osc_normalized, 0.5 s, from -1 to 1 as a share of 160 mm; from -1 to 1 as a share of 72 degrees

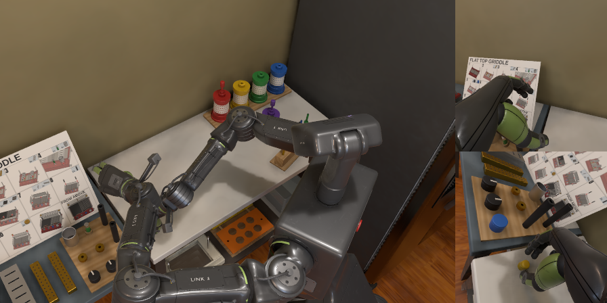R 507 111 872, 0 1 -100, 92 39 1, 29, tips 15 25 125, 24 70 126, 6 70 125, -10 40 66, -21 39 60. L 607 95 1084, 39 -52 -76, -92 -25 -30, 80, tips 15 1 124, 23 -95 125, 6 -94 125, -10 -40 66, -22 -39 60. Base. Camera -28 694 2148, 28 -60 -75, -88 -48 5

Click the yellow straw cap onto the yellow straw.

[0.002, 0.000, -0.076, 0.000, 0.000, 0.000, 0.78, 0.001, 0.048, 0.000, 0.000, -0.059, 0.000, 0.000, -0.049, 0.000, 0.000, 0.000, 0.000, 0.000, 0.000, 0.000, 0.000, 0.000, 0.000, 0.000, 0.000, 0.000, -0.68, 0.000, 0.000, 0.000, 0.000, 0.000, 0.000, 0.000, 0.000, 0.000, 0.000, 0.000, 0.000, 0.000, 0.000, 0.000, 0.000, 0.000, 0.000]
